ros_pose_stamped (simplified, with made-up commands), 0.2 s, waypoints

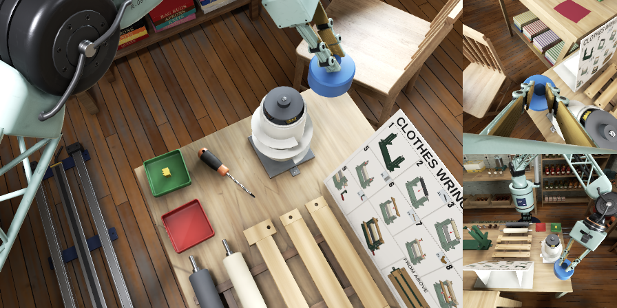R 1012 407 243, 36 -38 -85, -71 -70 1, 32. Camera 599 -61 1034, 10 40 -91, 90 -42 -8
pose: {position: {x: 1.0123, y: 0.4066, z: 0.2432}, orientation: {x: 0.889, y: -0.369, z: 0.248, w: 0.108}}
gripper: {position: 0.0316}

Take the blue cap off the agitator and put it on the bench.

pose: {position: {x: 1.0113, y: 0.4059, z: 0.1846}, orientation: {x: 0.891, y: -0.368, z: 0.246, w: 0.102}}
gripper: {position: 0.0000}
